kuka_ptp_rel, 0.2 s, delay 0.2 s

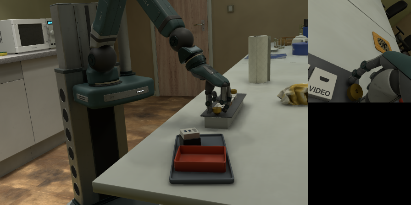R joints -9 21 117 5 0, 583 103 59, 0 0 -100, 99 16 0, 8, tips -1 30 125, 31 62 126, 7 44 70. Torso joints 470. Base. Camera 1216 -565 318, -80 55 -24, 58 81 -8

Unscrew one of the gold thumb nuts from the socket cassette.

GRIP(13.8)
SET_thumb({thumb_x 0.6, thumb_y 5.8, thumb_z -0.8})
SET_index({index_x -0.1, index_y -5.4, index_z -0.9})
